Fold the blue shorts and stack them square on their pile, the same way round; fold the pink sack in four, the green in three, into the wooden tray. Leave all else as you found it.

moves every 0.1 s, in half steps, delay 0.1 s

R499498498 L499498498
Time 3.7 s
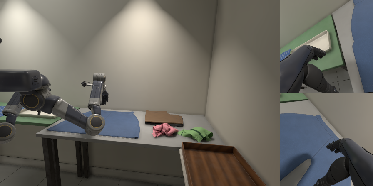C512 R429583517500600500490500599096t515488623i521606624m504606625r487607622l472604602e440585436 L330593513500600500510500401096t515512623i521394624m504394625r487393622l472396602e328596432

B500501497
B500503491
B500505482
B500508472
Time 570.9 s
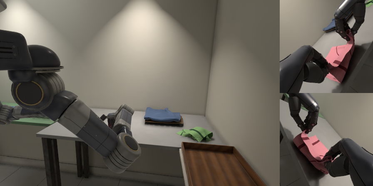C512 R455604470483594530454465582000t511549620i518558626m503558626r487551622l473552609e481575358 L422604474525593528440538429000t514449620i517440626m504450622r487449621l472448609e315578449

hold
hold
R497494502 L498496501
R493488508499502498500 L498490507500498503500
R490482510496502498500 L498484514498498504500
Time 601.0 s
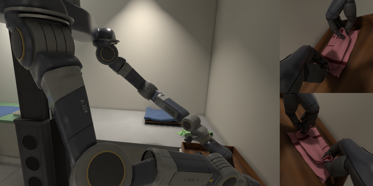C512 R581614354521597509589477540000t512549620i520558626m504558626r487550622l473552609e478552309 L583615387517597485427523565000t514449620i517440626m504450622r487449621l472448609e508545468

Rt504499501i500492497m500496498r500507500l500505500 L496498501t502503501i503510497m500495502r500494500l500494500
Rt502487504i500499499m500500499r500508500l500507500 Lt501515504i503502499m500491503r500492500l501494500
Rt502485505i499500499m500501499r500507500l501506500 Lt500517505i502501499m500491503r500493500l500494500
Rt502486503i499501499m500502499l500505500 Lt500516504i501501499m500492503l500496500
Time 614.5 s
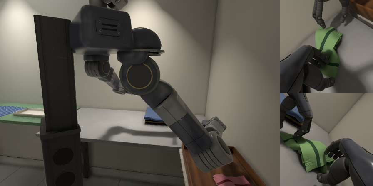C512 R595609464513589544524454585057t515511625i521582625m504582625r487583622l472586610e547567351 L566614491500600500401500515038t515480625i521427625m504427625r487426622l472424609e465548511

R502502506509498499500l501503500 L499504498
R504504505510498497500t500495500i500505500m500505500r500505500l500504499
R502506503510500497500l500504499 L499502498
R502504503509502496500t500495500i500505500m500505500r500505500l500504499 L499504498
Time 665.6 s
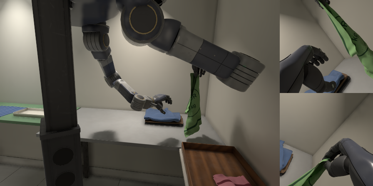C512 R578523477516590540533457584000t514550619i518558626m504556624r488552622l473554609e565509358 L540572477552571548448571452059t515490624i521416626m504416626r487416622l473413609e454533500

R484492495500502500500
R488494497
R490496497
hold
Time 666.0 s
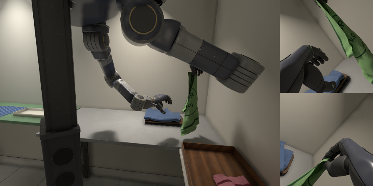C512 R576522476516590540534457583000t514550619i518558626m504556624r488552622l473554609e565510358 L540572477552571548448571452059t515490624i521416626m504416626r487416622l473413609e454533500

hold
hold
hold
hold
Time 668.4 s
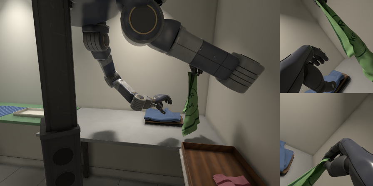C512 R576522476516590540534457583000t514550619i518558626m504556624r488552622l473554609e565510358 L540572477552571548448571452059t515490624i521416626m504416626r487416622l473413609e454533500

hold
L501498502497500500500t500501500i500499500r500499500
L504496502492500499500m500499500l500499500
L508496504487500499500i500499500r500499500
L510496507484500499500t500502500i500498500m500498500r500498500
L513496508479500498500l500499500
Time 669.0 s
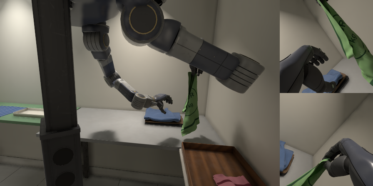C512 R576522476516590540534457583000t514550619i518558626m504556624r488552622l473554609e565510358 L542572478553574542448567447060t514491624i521415626m504415626r487415622l473412609e453532501

L516494508475500496500t501502500i500498500m500498500r500498500l500498500
L518494511475500496500
L518494511473500497500t500502500i500498500m500498500r500498500
L515494511473500497500l500499500
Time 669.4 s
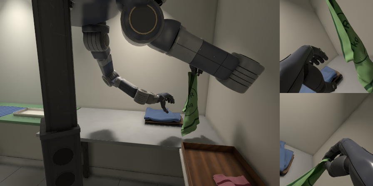C512 R576522476516590540534457583000t514550619i518558626m504556624r488552622l473554609e565510358 L546572480554579528450558436064t515493624i521413626m504413626r487413622l473410609e450531503

L515494511473500497500t500502500m500498500
L518496511473500497500e493488510
L518496511473500497500t500502500i500498500m500498500r500498500l500499500
L517496510475500496500
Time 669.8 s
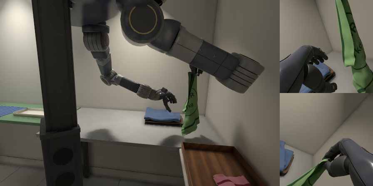C512 R576522476516590540534457583000t514550619i518558626m504556624r488552622l473554609e565510358 L550571482556582511451544425068t515495624i521412626m504411626r487411622l472409609e447529505

L515496511476500498500l500499499
L514496509479500498500t500501500
L512496506482500499500
L508498504486500498500
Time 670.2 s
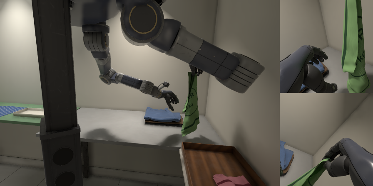C512 R576522476516590540534457583000t514550619i518558626m504556624r488552622l473554609e565510358 L554570484557582495451530418071t515496624i521410626m504410626r487410622l473412609e446528506

R499498498 L505496504489500498500
L501498502
hold
hold
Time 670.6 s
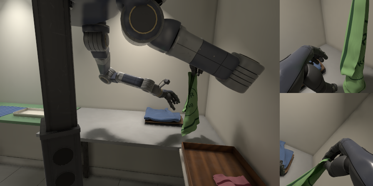C512 R576522476516590540534457583000t514550619i518558626m504556624r488552622l473554609e565510358 L555570485558581491452526416071t515496624i521410626m504410626r487410622l473412609e445528506

L499498498
Li500499500r501501500l499497499
L506500495500504500500t500495500i500501500m500501499
L513504491500510500500t500498500i500502500m500502500r500502500l499498499e514490509
L516504491502512499500t500496500i500501500e517488510
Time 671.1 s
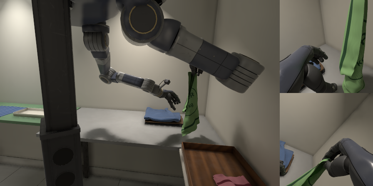C512 R576522476516590540534457583000t514550619i518558626m504556624r488552622l473554609e565510358 L557571484558581489449526418067t515493624i521411626m504411625r488411622l473412609e446527507

L516504491500512500500t500491500i500504500m500503500r500502500l500499500
L516504491500512500500t500499500i500499500m500501500
L515504489500510500500t500495500i500503500m500503500r500502500l500499499
L515504489500510500500t500503500m500501500
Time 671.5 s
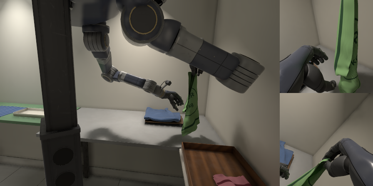C512 R576522476516590540534457583000t514550619i518558626m504556624r488552622l473554609e565510358 L561572482556581485442526423061t515489625i521412626m504414625r488413622l473412609e449525508

L517504490500510500500t500501500m500503500r500504500l500502500
L516504491502506499500t500499500i500499500m500501500r500503500l500502500
L512504489t500492500i500502500m500502500r500504500l500504500
L511504487t500498500i500504500m500504500r500503500
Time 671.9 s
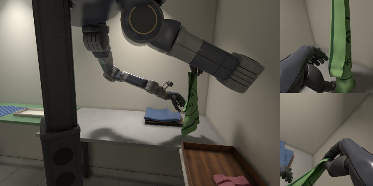C512 R576522476516590540534457583000t514550619i518558626m504556624r488552622l473554609e565510358 L565573480556581482438526426054t515485625i521415626m504416625r488417622l473416609e452525508

L511502487t500498500m500505500r500504500l500504500
L511502487i500504500m500504500r500503500
L509502489t500498500i500501500m500501500r500504500l500504500e519496499
L505500494t501490498i500505499m500502499r500504500l500504500e513494501
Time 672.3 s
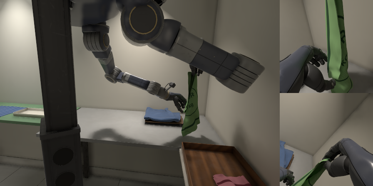C512 R576522476516590540534457583000t514550619i518558626m504556624r488552622l473554609e565510358 L567574477556581482438526426050t515485625i521419626m504421626r488421622l473419609e455526506

L500500497t500498500i500501500m500501500e506498501
Lt500503500i500501500r500499500l500498500e503500500
Lt499503500i500502500m500502500r499500500l499500500
Lt500496500m500501500r500504500l500504500
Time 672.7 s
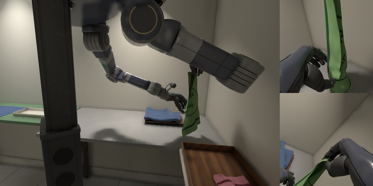C512 R576522476516590540534457583000t514550619i518558626m504556624r488552622l473554609e565510358 L567574477556581482438526426046t515483624i521422625m504422625r487423622l473421609e456526507

Lt501488498i500505499m500502499r500504500l500504500
Lt500498500i500501500m500501500r500504500l500503500
Li500502500m500503500r500499500l500499500
Lt500498500i500502500m500501500r500502500l500502500
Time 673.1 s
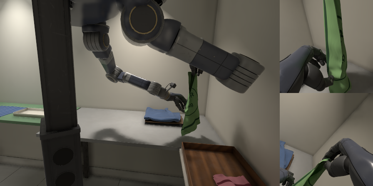C512 R576522476516590540534457583000t514550619i518558626m504556624r488552622l473554609e565510358 L567574477556581482438526426038t515479624i521425625m504425625r487427622l472424609e456526507

Lt501488498i500506499m500503499
Lt501484497i500508499m500503499r500503500l500503500
L499498498t499504501i500501501m500503501r500501500l500501500
Lt499504502i500499501m500500501r500503500l500503500
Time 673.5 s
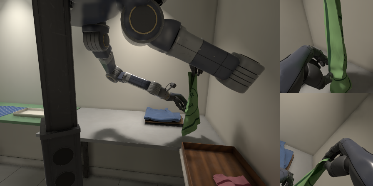C512 R576522476516590540534457583000t514550619i518558626m504556624r488552622l473554609e565510358 L567574477556581482438526426023t516468622i521432625m504428625r487429622l472427609e456526507

Lt500497500i500503500m500502500r500504500l500504500
Lt501485496i500508498m500504499l500504500
Lt500502501i500502500m500503500l500502500
Li500499501m500504501
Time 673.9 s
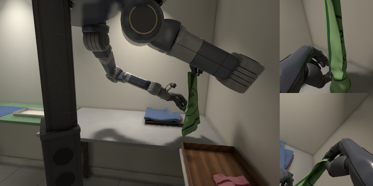C512 R576522476516590540534457583000t514550619i518558626m504556624r488552622l473554609e565510358 L567574477556581482438526426015t516464622i521436624m504431625r487433622l472431609e456526507

Lt500502501i500500501m499500500r500503500l500503500
Lt500503500i500500501m500502500r501500500l501500500
Lt499500500i500502500m500504500r500502500l500502500
Lt500498500i500502499m500501500r500504500l500504500
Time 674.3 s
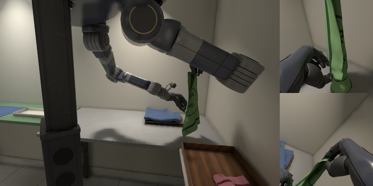C512 R576522476516590540534457583000t514550619i518558626m504556624r488552622l473554609e565510358 L567574477556581482438526426021t515470624i521434626m504433625r488434622l473432609e456526507

Lt501489497i500506498m500502499
Lt502484496i500508498m500503499r500503500l500503500
Lt501485495i500507498m500504499
Lt502482493i500510497m500506498r500502500l500501500
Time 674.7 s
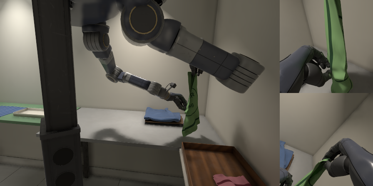C512 R576522476516590540534457583000t514550619i518558626m504556624r488552622l473554609e565510358 L567574477556581482438526426001t517456620i521443623m504437624r488439622l472437609e456526507

Lt502484492i499510496m500506498r500502500l500502500
Lt502485492i499511496m500505498r500502500l500503500
Lt499515506i500497502m500498503r500501500l500501500
Lt500509504i500498501m500496502r500502500l500502500
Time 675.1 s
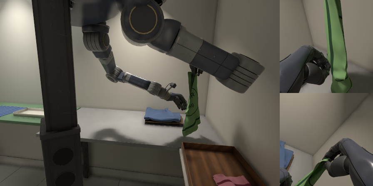C512 R576522476516590540534457583000t514550619i518558626m504556624r488552622l473554609e565510358 L567574477556581482438526426000t516452619i520442624m504442623r488441622l472439609e456526507

Lt499514505i501497501m500497502r500499500l501500500
Li500500501m500501501r500499500l500499500
hold
Li500501500l500499500
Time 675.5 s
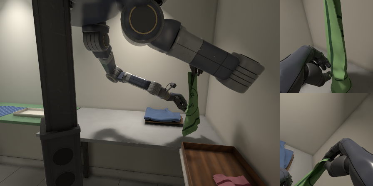C512 R576522476516590540534457583000t514550619i518558626m504556624r488552622l473554609e565510358 L567574477556581482438526426010t515465624i521441626m504440626r488440622l472439609e456526507

hold
hold
hold
hold
hold
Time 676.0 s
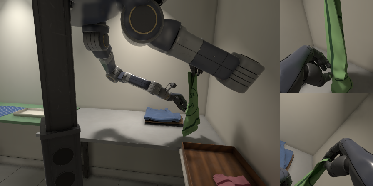C512 R576522476516590540534457583000t514550619i518558626m504556624r488552622l473554609e565510358 L567574477556581482438526426010t515466624i521441625m504441626r488440622l472438609e456526507

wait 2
L493498500t500497500i500503500m500504500r500503500l500503500
L487498502503502500500t501497499i500501499m500502499r500506500l500506500
L482498503504504502500t500499500i500501500m500500499r500500499l500500499
L478498507507504502500t500505500i500495500m500495500r500494500l500494500
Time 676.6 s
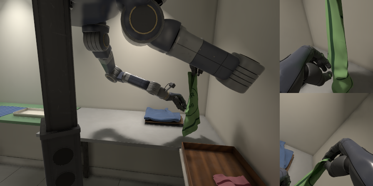C512 R576522476516590540534457583000t514550619i518558626m504556624r488552622l473554609e565510358 L565574478555582483437527427005t515463624i521443625m504443625r488444621l472442609e454525507

L473498510508504504500
L469498508511506505500t500505500i500495500m500495500r500495500l500495500
L467500509511508502500t500506500i500495500m500495500r500495500l500495500
L467500509511508502500t500504500e479482515
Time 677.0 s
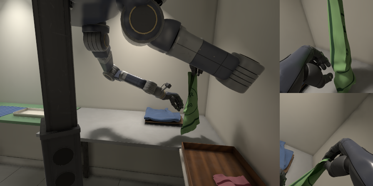C512 R576522476516590540534457583000t514550619i518558626m504556624r488552622l473554609e565510358 L559574480553584487433531432019t515470624i521436625m504436625r488436621l472434609e449523510

L468498511511508502500t500506500i500494500m500494500r500494500l500494500
L470498510513508501500m500496500
R498498497500502500500 L471500508512508499500t500505500i500495500m500495500r500495500l500495500
R496498495500504500500 L471502508512510499500t500504500i500496500m500496500r500496500l500496500
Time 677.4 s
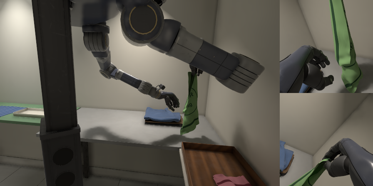C512 R576522476516590540535457583000t514550619i518558626m504556624r488552622l473554609e565510358 L553574483552585491429536439030t515476624i521430625m504430625r487430621l472428609e443520512

R495498494502506499500 L470502510513510498500t500504500m500496500r500496500l500496500
R494498492502508499500 L471502508515510497500t500504500i500496500m500496500r500496500l500496500
R495498489500512500500 L471504508516510498500
R495498489500514500500 L471504508516512498500t501504500i500497500m500497500r500497500l500497500
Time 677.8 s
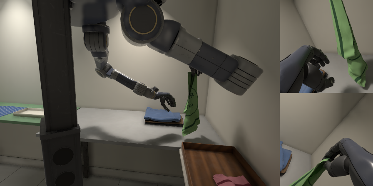C512 R575522475519590540540456581000t515550619i518558626m504556624r488552622l473554609e564512359 L546575485552585496426544449040t514480624i521425625m504425625r487425622l472423609e436518513

R493498488500516497500 L471506508516512498500e474490502
R494498485500518497500 L474508509516512495500t500504500i500497500m500497500r500497500l500497500e476492501
R493498483502520499500 L474508509518512494500e473496497
R493496483502522499500 L474508509518514497500t500503500i500496500m500497500r500497500l500497500e472496496
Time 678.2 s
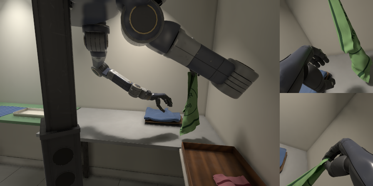C512 R574521472526589537551455573000t515550619i518558626m504556624r488552622l473554609e562515360 L540577488555583503423552464048t515485624i521422625m504422625r487422621l472419609e430517512

R493496483502522499500 L474508509519514496500e472496496
R491498481502522499500r500499500 L476510508519514496500t500503500i500497500m500497500r500497500l500497500e474498494
R493498483502522499500 L479508508518512497500
R492498486502518499500 L484506505515510497500r500498500
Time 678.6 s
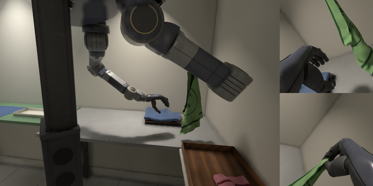C512 R573521469532589534561454564000t515550619i518558626m504556624r488552622l473554609e561517363 L536578490557581509421558478053t515487624i521419625m504419625r487419621l472416609e424516511

R495498489500514497500l500499500 L487506502510508497500
R496498491499510498500 L491504501508506497500
R498498494500506500500
hold
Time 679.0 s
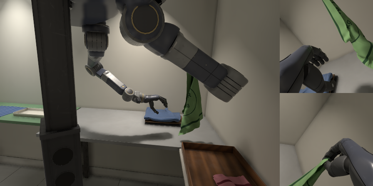C512 R573521467535588532565453559000t515550619i518558626m504556624r488552622l473553609e560518365 L534580491559580511422560486054t515488624i521419625m504419625r487418621l472416609e422516511

hold
hold
hold
hold
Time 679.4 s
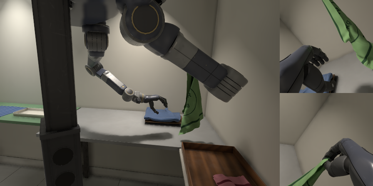C512 R573521467535588532565453559000t515550619i518558626m504556624r488552622l473553609e560518365 L534579491559580511422560485054t515488624i521419625m504419625r487418621l472416609e422516511

R499500496
hold
hold
hold
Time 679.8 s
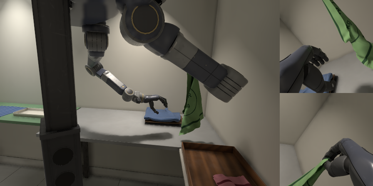C512 R573521467535588532565453559000t515550619i518558626m504556624r488552622l473553609e560518365 L534579491559580511422560485054t515488624i521419625m504419625r487418621l472416609e422516511

hold
B498500504
B492499514
B483499529
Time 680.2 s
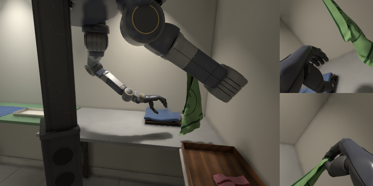C512 R571521468534588532564453560000t515550619i518558626m504556624r488552622l473553609e559518366 L532580492559580512422560484054t515488624i521419625m504419625r487418621l472416609e419516510

B474498543
B467497555
B461496564
Rt504522488 B458495569
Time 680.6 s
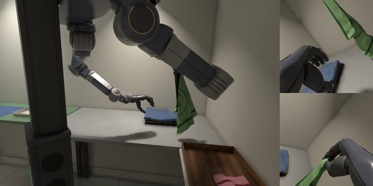C512 R546521478529588537554453570000t515550619i518558626m504556624r488552622l473553609e551518375 L503579495557580521425560472054t515488624i521419625m504419625r487418621l472416609e389515494

B458495571
B460495569
R506500498 B463495563
B468496554
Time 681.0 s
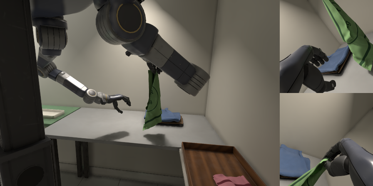C512 R512521484521588542538453579000t515551619i518558626m504556624r488552622l473553609e539518385 L468579492551580532433561457054t515488624i521419625m504419625r487418621l472416609e356516468

Rt505522487 B475497543
B483499530
B492500515
B498500504
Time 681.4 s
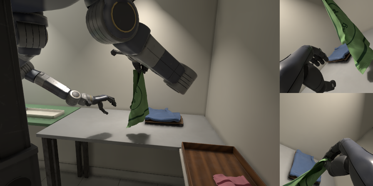C512 R496520484517588544531453583000t515551619i518558626m504556624r488552622l473553609e533518389 L451579487548579537438561451054t515488624i521419625m504419625r487418621l472416609e343516454

B500500500
B498500502
R500496493500498500500 B497500505
R495494489 B496499507
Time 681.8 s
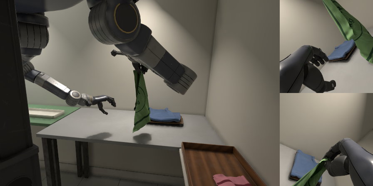C512 R497521485516588544530453583000t515551619i518558626m504556624r488552622l473553609e533518389 L451580488547580537438560450054t515488624i521419625m504419625r487418621l472416609e342516452

B495500508
B494500509
B494500510
B493499511
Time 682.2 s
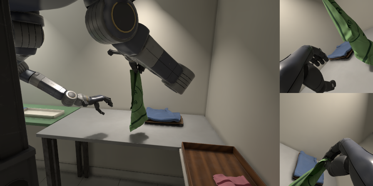C512 R491521484515588545527453584000t515551619i518558626m504556624r488552622l473553609e531518389 L446579486546580539439560449054t515488624i521419625m504419625r487418621l472416609e338516448

B492499513
B492499514
B492500514
B491500515
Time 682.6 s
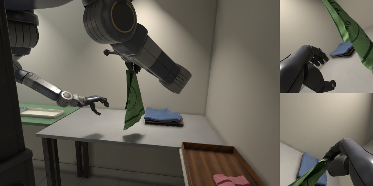C512 R485521484513588545524453585000t515551619i518558626m504556624r488552622l473553609e528518391 L439579484545580541441560446054t515488624i521419625m504419625r487418621l472416609e333516441

B490499516
B490499517
B490499517
B490499517
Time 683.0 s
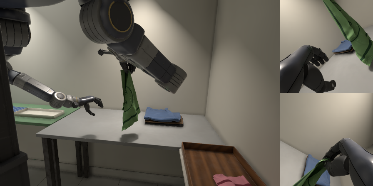C512 R477521483511588546519453586000t515551619i518558626m504556624r488552622l473553609e524518392 L431579481543580543444560443054t515488624i521419625m504419625r487418621l472416609e328516433

B490499517
B490500518
B490500518
B490499517
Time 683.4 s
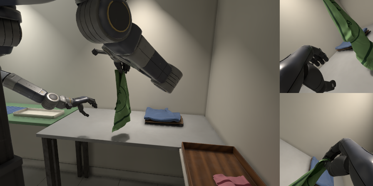C512 R468521482508588546515453587000t515551619i518558626m504556624r488552622l473553609e521518393 L423579477540580545447560440054t515488624i521419625m504419625r487418621l472416609e322516423

B490499516
B490499516
B490499516
B491500515
